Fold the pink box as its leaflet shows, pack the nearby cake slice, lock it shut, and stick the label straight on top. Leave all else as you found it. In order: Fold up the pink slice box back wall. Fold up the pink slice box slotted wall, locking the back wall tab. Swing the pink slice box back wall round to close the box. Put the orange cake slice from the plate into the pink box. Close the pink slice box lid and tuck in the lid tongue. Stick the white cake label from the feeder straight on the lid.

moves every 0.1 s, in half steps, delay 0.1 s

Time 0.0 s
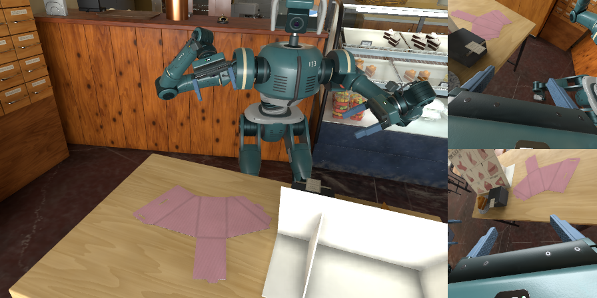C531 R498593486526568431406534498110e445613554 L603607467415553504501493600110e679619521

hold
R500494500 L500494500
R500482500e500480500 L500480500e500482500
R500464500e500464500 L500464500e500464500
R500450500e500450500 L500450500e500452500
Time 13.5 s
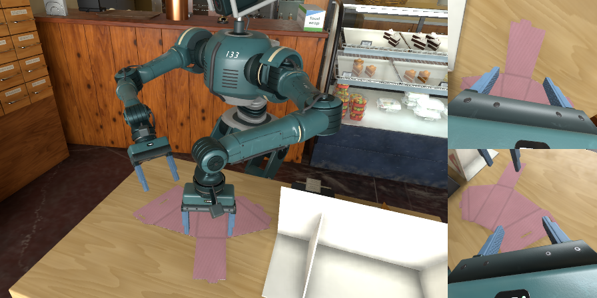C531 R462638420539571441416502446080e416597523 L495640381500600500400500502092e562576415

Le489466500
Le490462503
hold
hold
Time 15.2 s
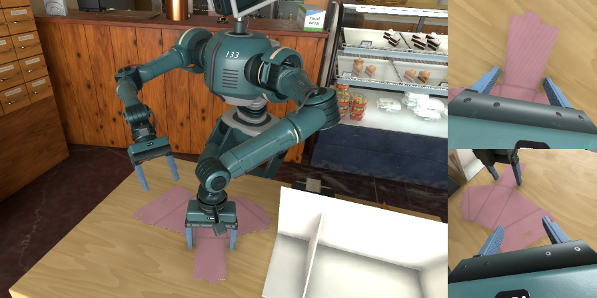C531 R462638420539571441416501446080e416596523 L497653382500600499400500502089e560573415

hold
hold
hold
L500508500500500500494
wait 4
L476504508500506500500
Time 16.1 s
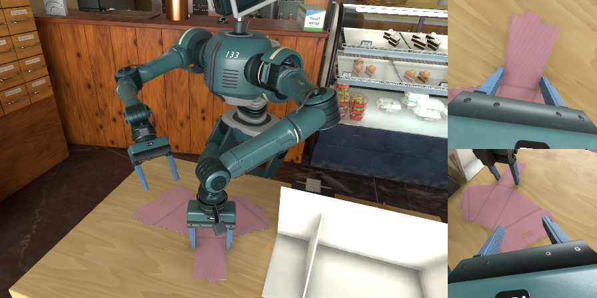C531 R462638420539571441416501446080e416596523 L497653382500600499400500502075e560573415

L451502516500514500500e460494498
L437500520500518500500
L443500517500516500500
L464502512500510500500
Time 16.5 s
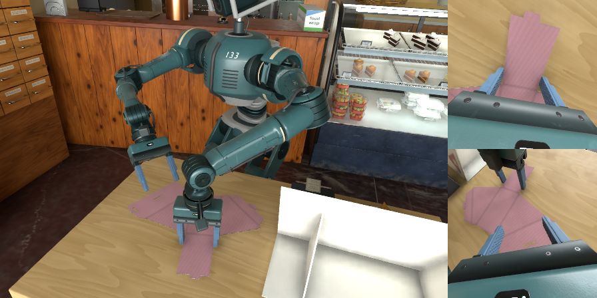C531 R462638420539571441416501446080e416596523 L488653385500600499401500512075e553572415

hold
hold
hold
hold
hold
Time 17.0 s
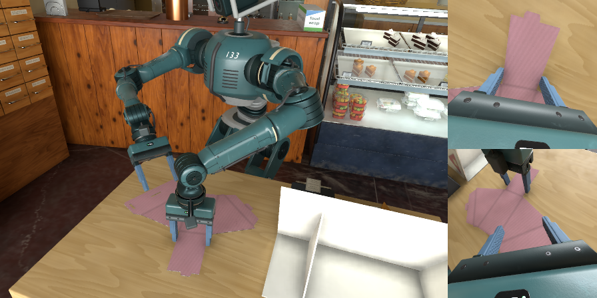C531 R462638420539571441416501446080e416596523 L485653386500600499401500514075e550572415

hold
L500500500500500500511
hold
hold
hold
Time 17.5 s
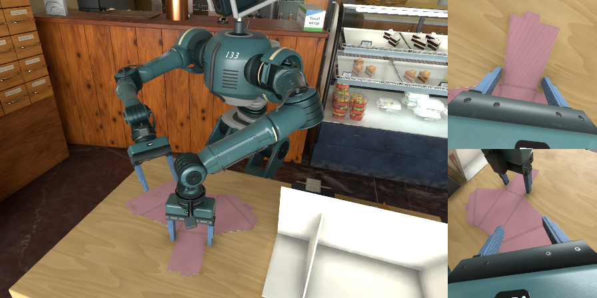C531 R462638420539571441416501446080e416596523 L484653386500600499401500514086e550572415

L500494500
L500480500
L500476500
hold
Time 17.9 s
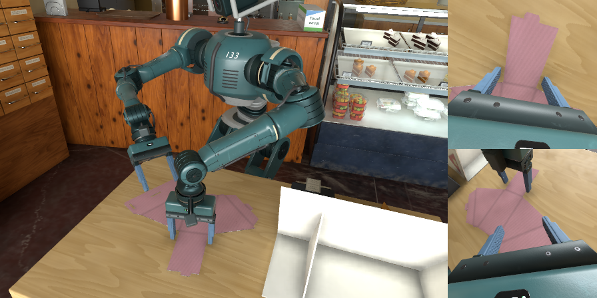C531 R462638420539571441416501446080e416596523 L485651386500600499401500514086e550572415

L500498500
hold
hold
R501528496498498499500 L519500501500498500460
R505556493 L540500500498494499460
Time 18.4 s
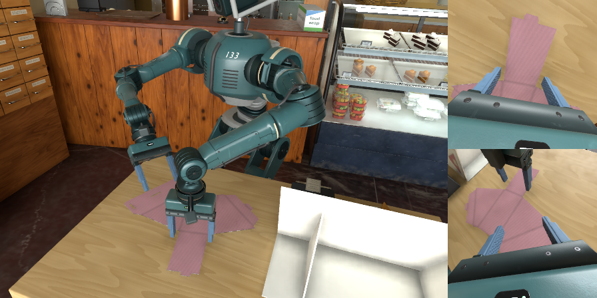C531 R462638420539571441416501446080e416596523 L485650386500600499401500514086e550571415

R507568494500498500500 L554500499499492497460
R504556495 L553500500499494497468
R499544497 L553500500499494497500
R498534499 L553500500499492497500
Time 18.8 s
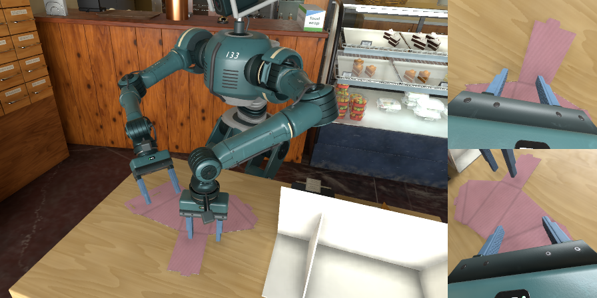C531 R463650419540571442417501444080e419603522 L494650386501600498401501510055e559570415

R500520500 L544504501
L532512501499496497500
L515520499
L507524498
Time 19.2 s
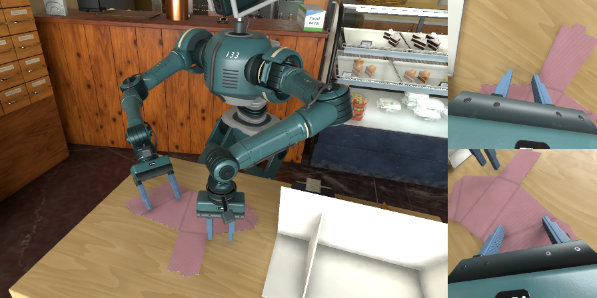C531 R463653418540570441417501444080e420605522 L503651386502600497400502506041e567571416

hold
L498506499
hold
hold
L491504501500498500500
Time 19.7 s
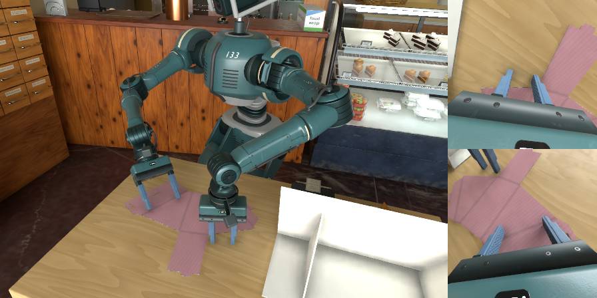C531 R463653418540570441417501444080e420605522 L504653386503600497400503505040e567572416

L482502502
L480502503500498500500
L487502501503498499500
L494500500515500499500
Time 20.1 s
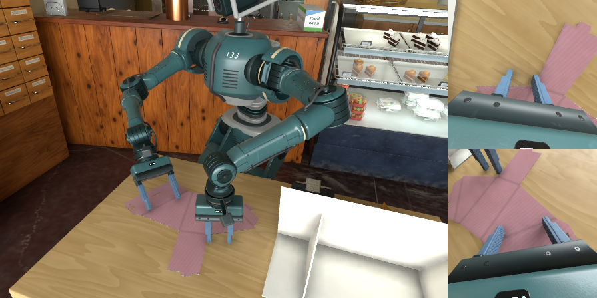C531 R463653418540570441417501444080e420605522 L502653386503600497400503504040e566572416

L494498498530502500500
L494496498539502499500
L494496498539504499500
L493494495535516498500
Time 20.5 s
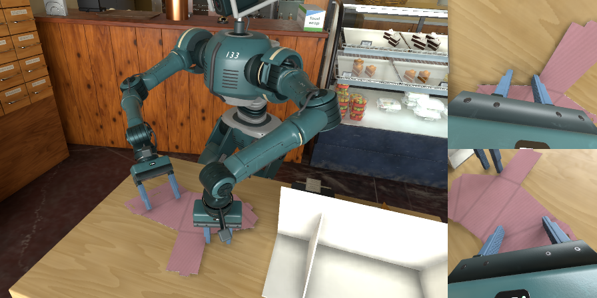C531 R463653418540570441417501444080e420605523 L501653386504598519400503506040e560574415

L492494493530524500500
L492492493521520508500
L492490497513508517500
L493486502508496524500
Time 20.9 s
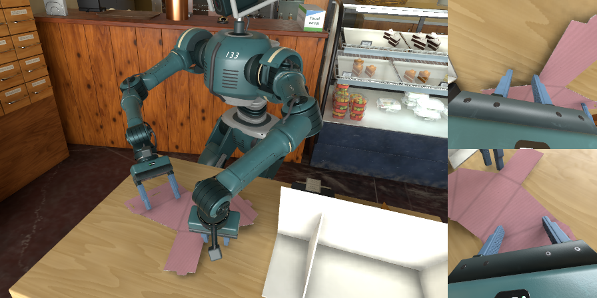C531 R463653418540570441417501444080e420605523 L500651385506593535402500518040e550578415

L492484504507490528500
hold
L496496500502498507500
hold
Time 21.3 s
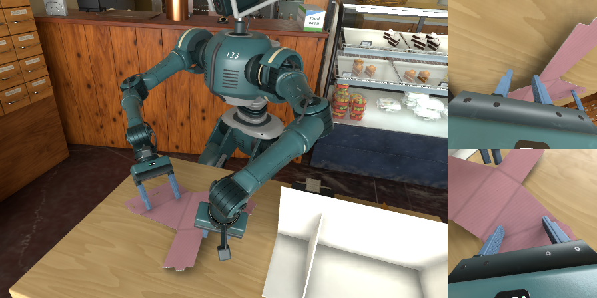C531 R463653418540570441417501444080e420605523 L499649386490591540403483514040e557579415

L498500499
hold
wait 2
L488484498498502506500
L478468496495502513500
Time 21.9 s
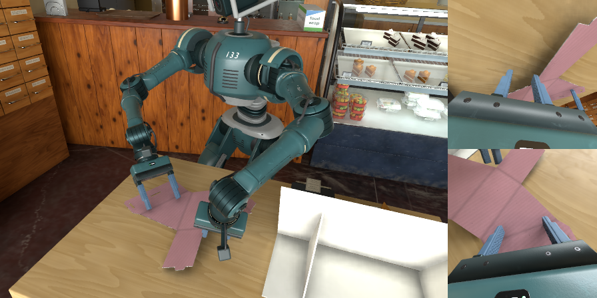C531 R463653418540570441417501444080e420605523 L499648386489591540403482514040e557579415

L471464498498498518500e514482503
L470472502503492520500
L462478505506490525500
L459482508507490528500
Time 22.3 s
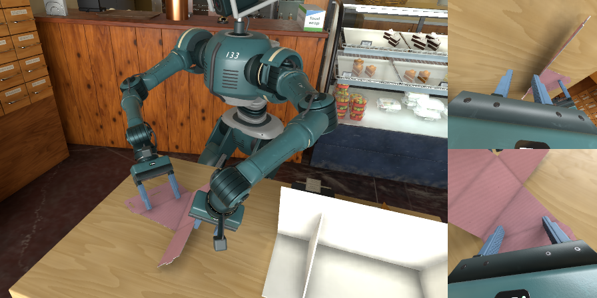C531 R463653418540570441417501444080e420605523 L493641386476589539406469512040e559576415

R499510502 L454486509508488531500
L454488509508488531500
L455482507507490526500
L457476507504492523500
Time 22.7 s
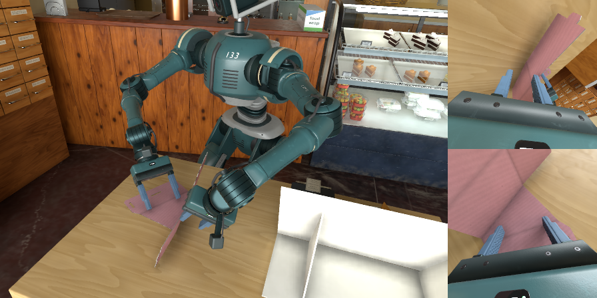C531 R463654418540570441417501444080e420605523 L485638388457580541413451504040e563578415

L461476507505494517500
L470480506502496511500
L471488504
L476494502500498500500
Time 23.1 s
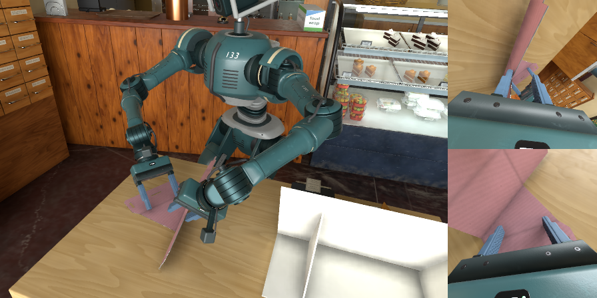C531 R463654418540570441417501444080e420605522 L476633390445572541420440498041e563579415

L483504500493502489500
L491512497484508479500
L495520496478510473500
L498526495477510470500
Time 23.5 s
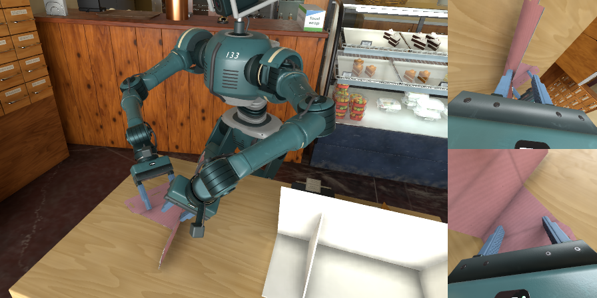C531 R463654418540570441417501444080e420605522 L473634390453580537415448505041e559578415

L500526496475510469500
L502522494476508472500
L501512496485504482500
hold
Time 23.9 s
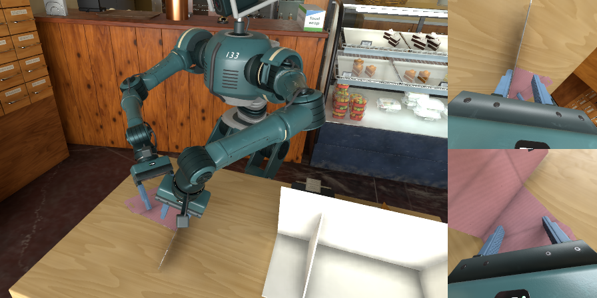C531 R463654418540570441417501444080e420605522 L473638389471592526407466517041e551574415

hold
hold
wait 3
L494512483484504486473
L487524465469508474500
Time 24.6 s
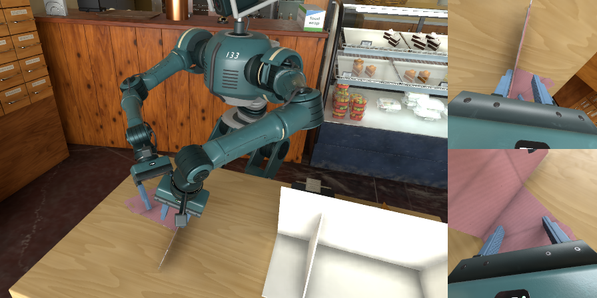C531 R463654418540570441417501444080e420605523 L473639389474594524406470518041e550573415

L479536452467510469500
L481548446471508470500
L484552451480504478500
L486548463492502488500
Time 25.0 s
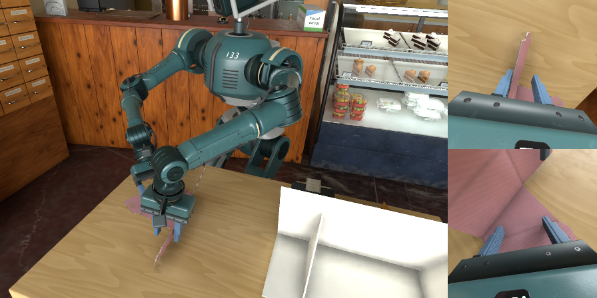C531 R463654418540570441417501444080e420605522 L470645380494600504404494528041e535573417

L493532478
L496514492498500499500
hold
hold
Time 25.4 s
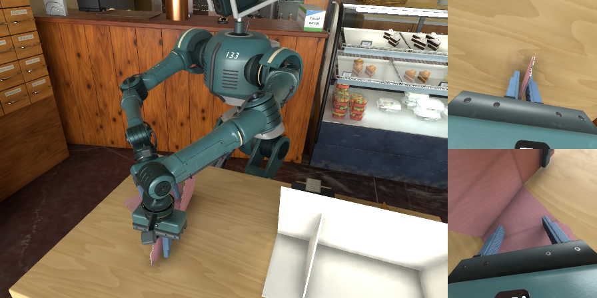C531 R463654418540570441417501444080e420605523 L468652375500600501404500529014e526579419

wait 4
L501500498
hold
L499502497
L499502497
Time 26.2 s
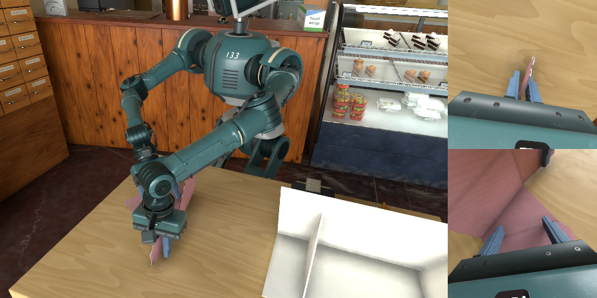C531 R463654418540570441417501444080e420605522 L468652375500600500404500529014e526578419

hold
hold
L487500506500522500493
L472500511500544500493
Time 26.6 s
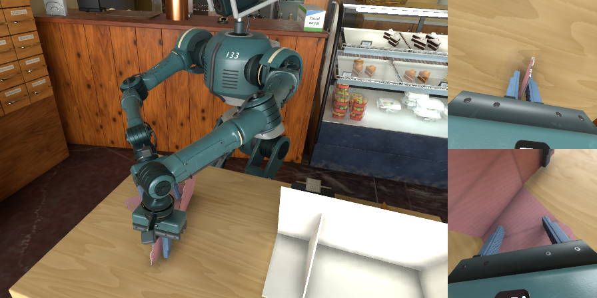C531 R463654418540570441417501444080e420605522 L468652375500600500405500530013e526579419

L463502518500556500495
L465502521500562500500
L469502527500564500500
L472500530499566502500
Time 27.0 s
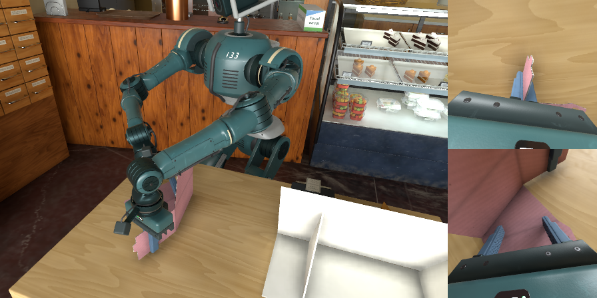C531 R463654418540570441417501444080e420605523 L461652379499600500425500566002e521580421

Re503502497 L475500533499566502500e497488501
L478500537499564502500
L484500539500564500500
L489500541499566502500
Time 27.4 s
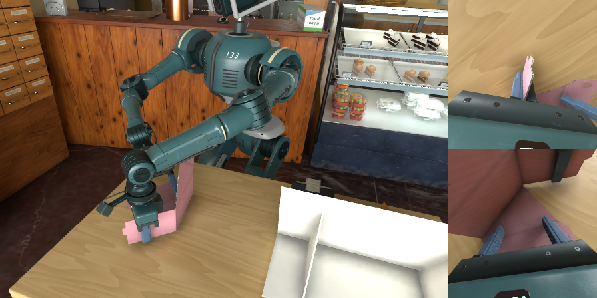C531 R463654418540570441417501444080e420605522 L456652385498600500459499591001e520578422

L496500541499566502500
L500502540500564500500
L504502540500564500500
L509500540499564502500
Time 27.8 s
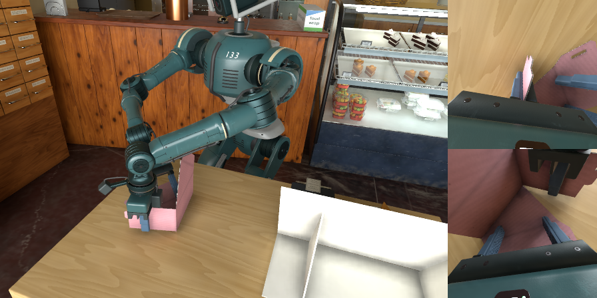C531 R463654418540570441417501444080e420605522 L454652394497600500505500600002e523576420

L512502536500558500500
L513506528498548499500
L509512516497530497500
L505518504498512495500
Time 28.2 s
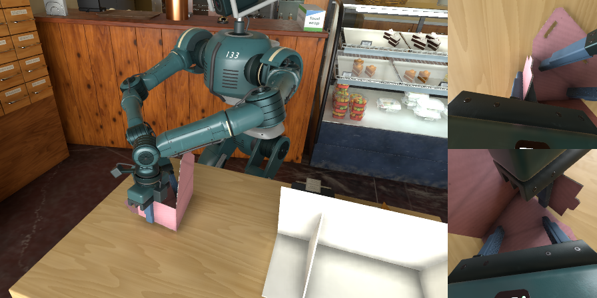C531 R463654418540570441417501444080e420605522 L456652403497600500548502588002e528575419

hold
hold
L501512496
hold
R494508504504502500460
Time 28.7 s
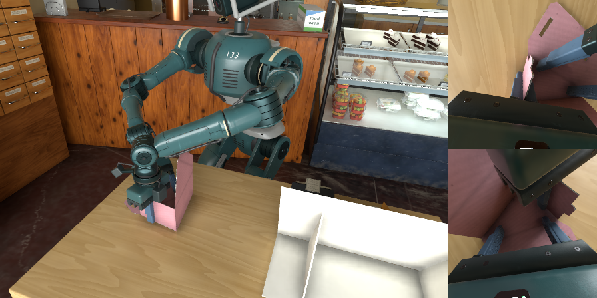C531 R463654418540570441417501444080e420605522 L457653403500600499550500586002e527575419

R480494520511510500460
R462478539519524501460 L499510497
R453466551528538500460
R453466553535550498460
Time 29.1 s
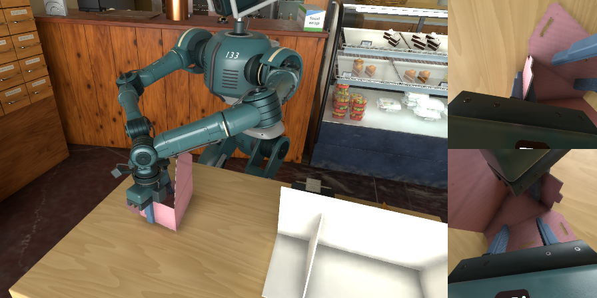C531 R458650424534575443411505454052e416602525 L456653403501600499550500586002e527575419

R461482541539558497460
R472496530541560498461
R481504523541558498500
R479506522541558498500
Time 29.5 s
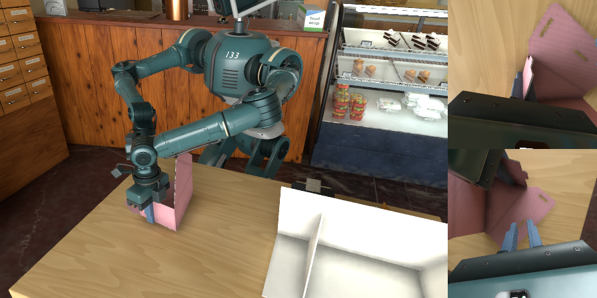C531 R450647432514589456401514497016e413592526 L456653403501600500550500586002e527575419

R481506523541560498500
R482504525541560498500
R484504526540558500500
R485506524539556499500
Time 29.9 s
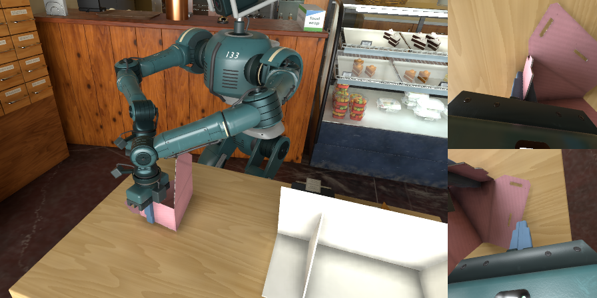C531 R447648437502598481410510542000e418587519 L456653403500600500550500586002e527575419

R489516517532548499500
R494528511524536498500
R500536504515520499500
R503534499
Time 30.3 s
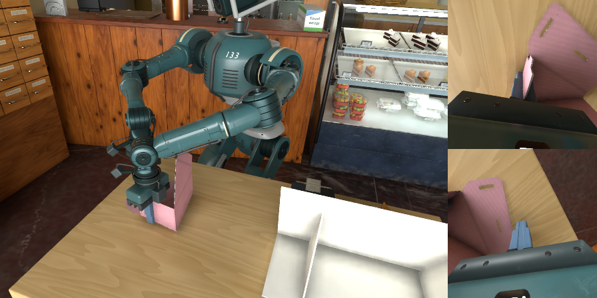C531 R445652441500600502428498569000e426587512 L456653403500600500550500586002e527575419

R501522496
hold
hold
R508504490
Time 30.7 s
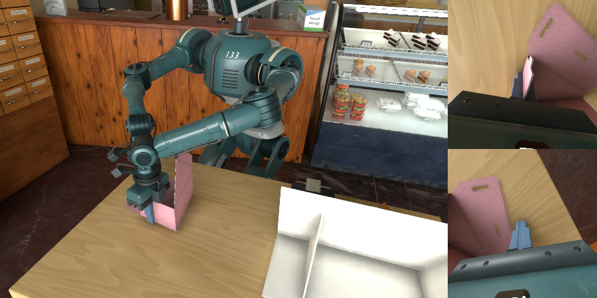C531 R445655441500600504428497570000e428590511 L456653403500600500550500586002e527576419

R514502484498498499500
R514502484
R508502490497498501500
R502500494490498511500
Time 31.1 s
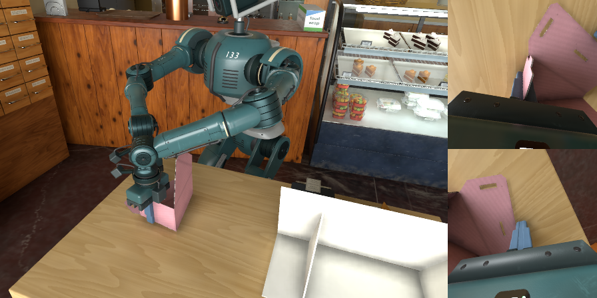C531 R447655439500600503428498569000e430590509 L456653403500600500550500586002e527576419

R501500496478498520500
R503498499474500524500
R503498499473504526500
R504498500476516525500
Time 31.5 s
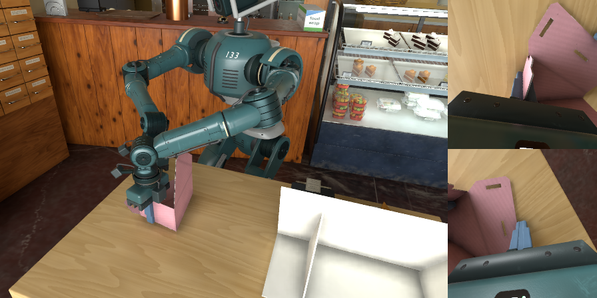C531 R448655438485598488428497569000e426588512 L456653403500600500550500586002e527576419

R504496500478526520500
R506492500478522507500
R505486498477514494500
R506482496476506485500
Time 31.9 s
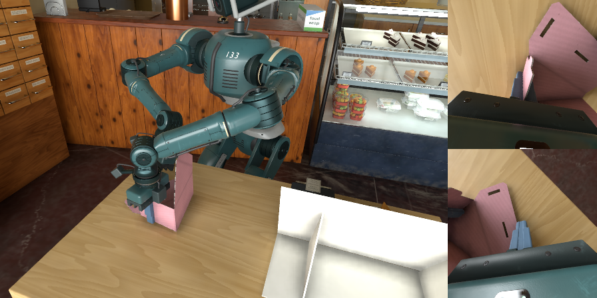C531 R449653438472593475439503579000e425586513 L456653403500600500550500586002e527576419

R507480494477502481500
R506486496486500486500
R503494497 L498506499497498503500
hold
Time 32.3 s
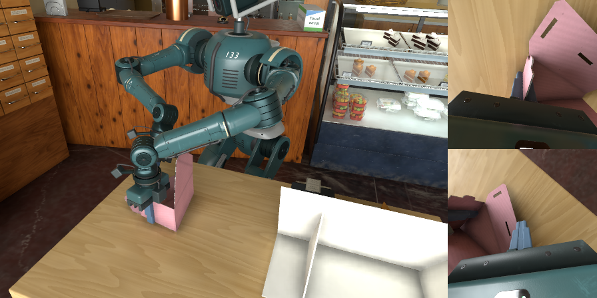C531 R449650437480591464442519579000e418586518 L457653403500600500550500586002e527576419

hold
hold
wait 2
R507482494486504508500
R512464490473506516500
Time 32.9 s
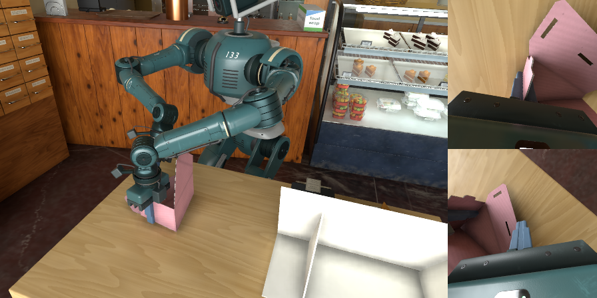C531 R449649437479591463442519579000e418586518 L457653403500600499550500586002e527575419

R518462481471498510500
R516472474476484502500
R507484469482466508500 L498508499
R497494467488452521500
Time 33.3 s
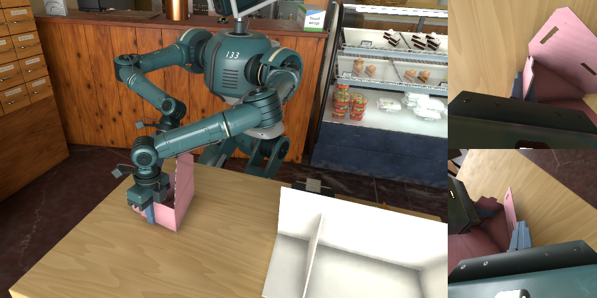C531 R452642433476580445437530571000e417584519 L457653403500600499550500586002e527575419

R492498469490446528500
R490502471490444528500
R490504471490444528500e486486514
R491504473490444528500e490484509
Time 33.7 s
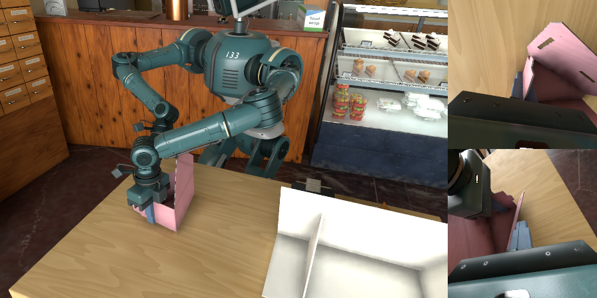C531 R451642427486571431409519538000e415583522 L457653403500600499550500586002e527575419

R491506473488446527500e492486510 Le502494501
R492506476488450526500e493486508
R495504483494468517500
R500502494497488508500
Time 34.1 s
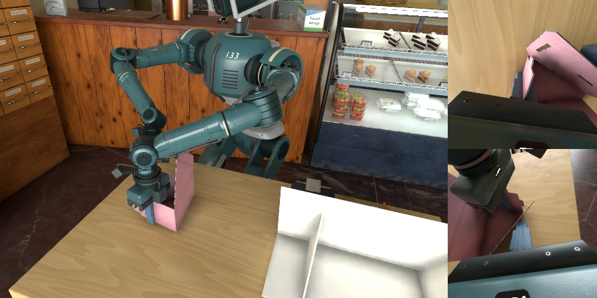C531 R449643422500564423400501501000e413579524 L457653403500600499550500586002e527575419

hold
hold
L499502497498498506500
L499498497499498508500
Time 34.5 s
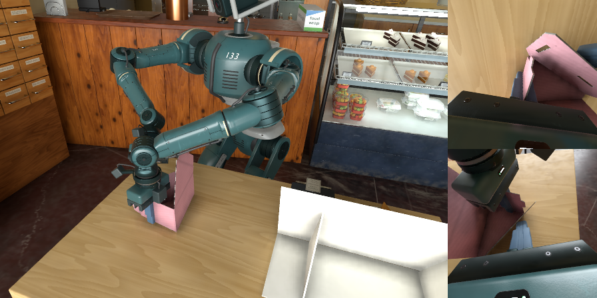C531 R449643421501564423400500499000e413579524 L457653403500600499550500586002e527575419

L500498500497500508500
L500502500497502503500
L500506500498502499500
L498510499497500497500
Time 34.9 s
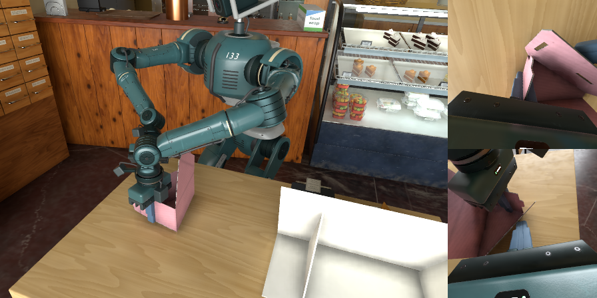C531 R449643422501564423400500499000e413579524 L457652403498600500552501586002e529575418

L498510499
hold
hold
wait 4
R505498493 L499508497
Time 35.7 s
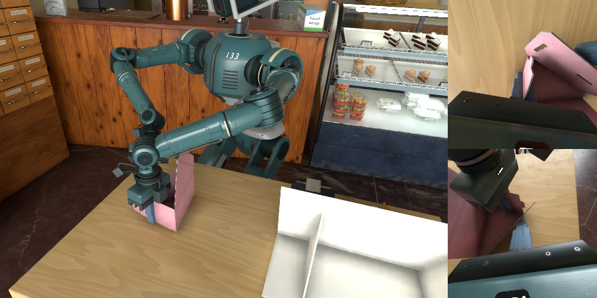C531 R449643421500564423400500499000e413579524 L457653403500600500552500585002e527575419

R512498485
R516498480
R515500482
R515500482
